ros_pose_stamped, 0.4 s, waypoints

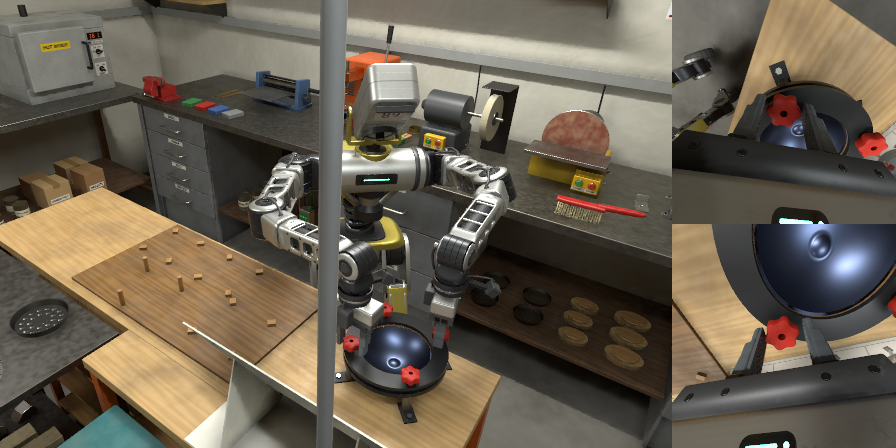R 574 -142 102, 0 0 -100, 71 71 0, 46. L 567 53 102, 1 0 -100, 86 -51 0, 46. Base. Camera 1298 -297 823, -85 13 -51, 14 99 3
right_pose: {position: {x: 0.5744, y: -0.1422, z: 0.1020}, orientation: {x: 0.383, y: 0.924, z: -0.001, w: 0.000}}
right_gripper: {position: 0.0458}
left_pose: {position: {x: 0.5670, y: 0.0533, z: 0.1017}, orientation: {x: 0.870, y: 0.493, z: 0.003, w: 0.001}}
left_gripper: {position: 0.0458}
base: {forward: 0.0000, left: 0.0000, turn_left: 0.000}

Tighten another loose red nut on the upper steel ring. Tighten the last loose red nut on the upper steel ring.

right_pose: {position: {x: 0.5754, y: -0.1430, z: 0.1019}, orientation: {x: 0.085, y: 0.996, z: 0.000, w: -0.002}}
left_pose: {position: {x: 0.5668, y: 0.0524, z: 0.1017}, orientation: {x: 0.678, y: 0.735, z: 0.003, w: 0.000}}
